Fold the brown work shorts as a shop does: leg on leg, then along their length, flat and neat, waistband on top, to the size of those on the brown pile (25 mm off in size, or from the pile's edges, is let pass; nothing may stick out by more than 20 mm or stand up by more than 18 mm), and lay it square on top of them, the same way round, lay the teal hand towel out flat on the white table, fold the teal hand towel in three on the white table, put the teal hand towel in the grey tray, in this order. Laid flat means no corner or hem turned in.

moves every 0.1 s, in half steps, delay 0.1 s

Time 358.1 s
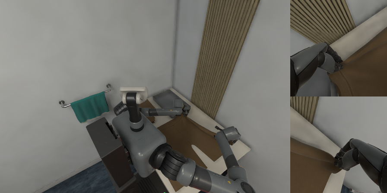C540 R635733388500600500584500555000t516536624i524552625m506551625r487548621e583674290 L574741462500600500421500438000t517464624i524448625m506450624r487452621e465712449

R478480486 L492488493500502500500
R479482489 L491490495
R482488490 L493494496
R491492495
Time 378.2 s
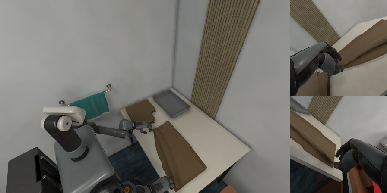C540 R513731320534593516584462540017t517530623i525563624m506563625r486563621e502669220 L488731417532594511411534469016t517470623i525437625m506437625r486437621e360688406

hold
hold
hold
hold
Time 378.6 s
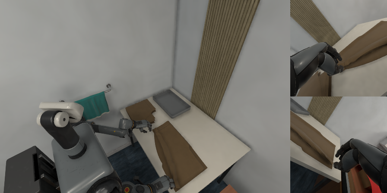C540 R513730320534593516584462540017t517530623i525563624m506563625r486563621e502668221 L488730417532594511411534469016t517470623i525437625m506437625r486437621e360687405

R506498515499502506500t500497500i500503500m500503500r500503500 L510498494500500504500t500503500i500497500m500497500r500497500
R512498529496502511500t500492500i501508500m500509500r499509500 L522498489497502510500t500509500i501492500m500491500r499492500
R516500538495504513500t500486500i501513500m500514500r499510500 L531500485496502511500t500514500i501487500m500486500r499487500
R518502542494504515500t500483500i502516500m500516500r499515500 L534502484497502514500t500517500i502484500m500484500r499486500
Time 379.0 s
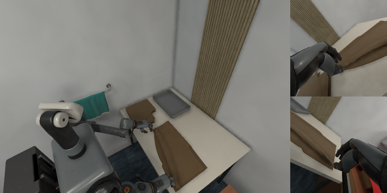C540 R515730324529595514586467539027t517525623i526569624m506569625r485569621e504672224 L491730415528595510410530469027t517475623i525431625m506431625r485431621e366688409

R519500544493504517500t500482500i502517500m500517500r499513500 L535502482496502516500t500518500i502483500m500483500r499484500
R520500547493504517500t500486500i501513500m500513500r499514500 L536502481495502518500t500514500i501487500m500487500r499486500
R521504550494506519500r499510500e525530550 L538502480494502519500i501492500
R522504551493506521500 L540504481495504522500
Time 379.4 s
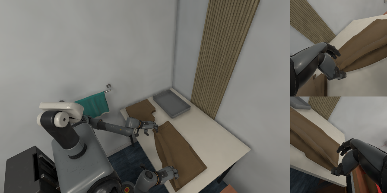C540 R519731334517598508591481537066t517505624i527588625m506588625r484586622e508679234 L498731411516598506406517469066t517495623i527412625m506412625r484412621e379690414

R523504549493506521500i500501500 L541506483495504522500
R525506546492506523500 L538508484495502522500
R523508542492506523500 L536508483493502521500
R521510541492506523500 L535508485493504521500
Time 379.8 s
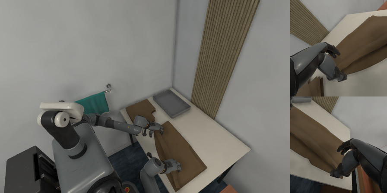C540 R523732344500600502594499533070t517503624i527589625m506590625r484590621e512684245 L506732407500600501404500471070t517497623i527410625m506410625r484410621e395690417

R521510537492506523500 L533510489494504524500
R520512531490506522500 L532514492494502524500
R518514526492506523500e517500541 L528514495493502521500
R517514523492506523500e514500537 L525514495493504521500
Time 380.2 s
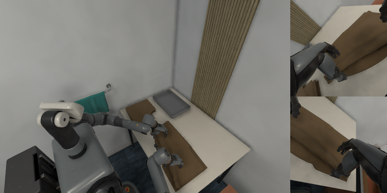C540 R527735351483598496594518528070t517503624i527589625m506590625r484590621e515686255 L513735404482598496405482473070t517497623i527410625m506410625r484410621e410689417

R516514518492506523500 L520514497496504520500
R513516514494506519500 L518516501497502519500
R511522508496504511500 L515520501496500511500
R511526506 L511526501
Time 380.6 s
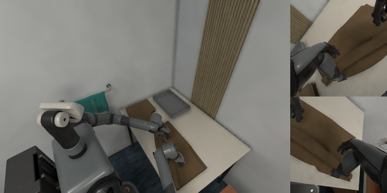C540 R530739355467594492591534523070t517503624i527589625m506590625r484590621e517687261 L517738404468594492409467476070t517497623i527410625m506410625r484410621e420687416

R505530503 L506532501
R504532500 L504532502
R505532498 L504532502
R505528498 L504526502
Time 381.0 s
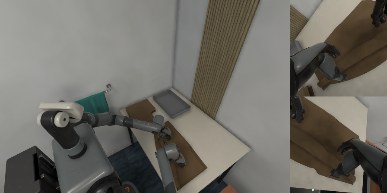C540 R531745355466594492591535523070t517503624i527589625m506590625r484590621e515688262 L518745404467594491409466477070t517497623i527410625m506410625r484410621e421688414

R501516498 L502516501
hold
hold
R500500500
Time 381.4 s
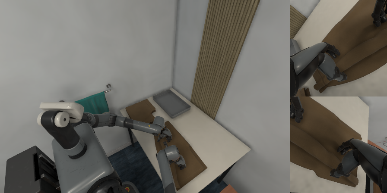C540 R532748355466594492591535523070t517503624i527589625m506590625r484590621e515689262 L518748404467594492409466477070t517497623i527410625m506410625r484410621e422689413

R500500500
R496500500 L496500500
R489500499 L489500499
R484500496 L484500496
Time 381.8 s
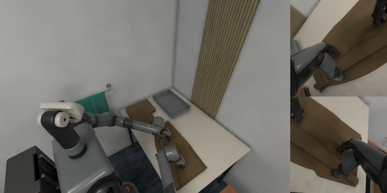C540 R531748355466594492591535523070t517503624i527589625m506590625r484590621e515689262 L517748404467594492409466477070t517497623i527410625m506410625r484410621e420689413

R481500494 L481500494
R479500493 L479502493
R478500495 L479502493
R478500495 L478500495e481498510
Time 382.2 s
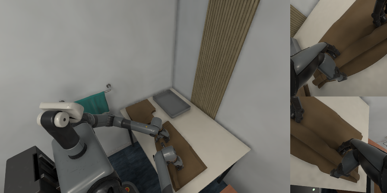C540 R526748353467594492591534523070t517503624i527589625m506590625r484590621e513690260 L513749403467594492409466477070t517497623i527410625m506410625r484410621e416690414

R478500495 L475498496
R476500494 L474500493
R476500494e498498495 L474500493
R478500495 L476500494
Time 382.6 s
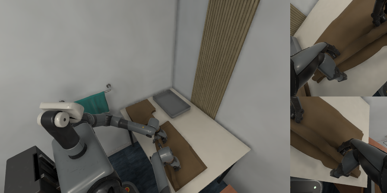C540 R521749352466594492591535523070t517503624i527590625m506590625r484590621e512690259 L508748401467594492409466476070t517497623i527410625m506410625r484410621e411690415

R481500497 L478500495
R481500497 L480500496
R484500496 L481500494
R487500495 L482500495
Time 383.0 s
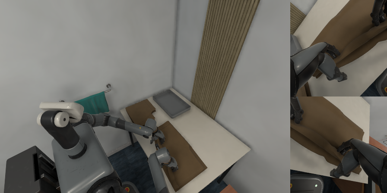C540 R517749351466594492591535523070t517503624i527590625m506590625r484590621e511691258 L503748400467594492409466476070t517497623i527410625m506410625r484410621e407690416

R489500496 L486500497
hold
hold
hold
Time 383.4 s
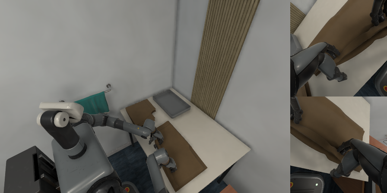C540 R516749351466594492591535523070t517503624i527589625m506590625r484590621e511691258 L501749400467594492409466476070t517497623i527410625m506410625r484410621e405691416

R496500500 L495500497
R488498498 L489500496
R484498496 L484500496
R482500495 L484498496
R481500494 L482500495
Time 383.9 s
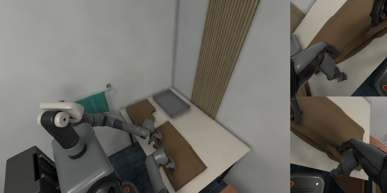C540 R514748350467594492591534523070t517503624i527590625m506590625r484590621e510692257 L499748399467594492409466476070t517497623i527410625m506410625r484410621e403691416

R478500495 L480500496
R478500495 L478500495
R476500494 L476500494
R476500494 L474500493
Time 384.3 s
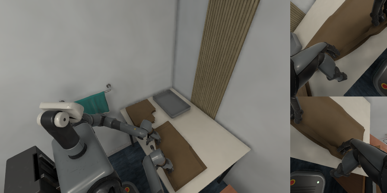C540 R509748349467594492591534523070t517503624i527590625m506590625r484590621e508693256 L495748398467594492409466476070t517497623i528410625m506410625r484410621e398691416

R476500494 L474500493
R474500493 L474500493
R473500492 L474498493
R473500492 L473500492
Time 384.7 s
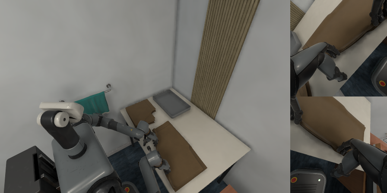C540 R503748348467594492591534523070t517503624i527590625m506590625r484590621e506694255 L489748397467594492409466476070t517497623i528410625m506410625r484410621e393690416

R472498494 L471498491
R473496495e497500496 L471498491
R476496494e499500497 L474496493
R481496494501500498500 L476496494
